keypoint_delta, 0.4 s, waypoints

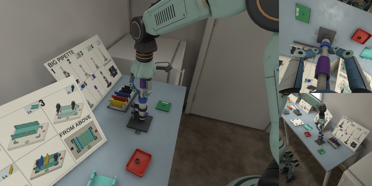R 18 389 516, -1 100 4, -55 3 -84, 17, tips 0 -18 145, 13 8 144, -14 8 145. Camera 574, 1 61 80, 100 -1 0

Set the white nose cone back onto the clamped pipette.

R500500500504499506497500495t500496500i504502501m497502500
